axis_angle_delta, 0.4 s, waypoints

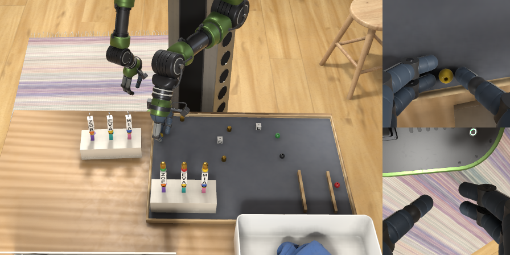R 73 -199 505, 0 -1 -100, 100 0 0, 27, tips 0 -23 145, 12 22 147, -12 22 147. L 426 272 845, 0 0 -100, 93 37 0, 19, tips 0 18 146, 12 -18 146, -12 -18 147. Base. Camera 1283 1043 2102, -54 -42 -73, -63 78 2

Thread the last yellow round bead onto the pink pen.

right position: 0.0 0.0 0.0; gripper: 2.7; thumb: 0.0 0.0 0.0; index: 0.0 0.0 0.0; middle: 0.0 0.0 0.0
left position: 0.4 -0.4 0.0; rotation: -0.68 -0.73 0.00 0.5; gripper: 1.9; thumb: 0.0 0.0 0.0; index: 0.0 0.0 0.0; middle: 0.0 0.0 0.0
base: 0.0 0.0 0.0
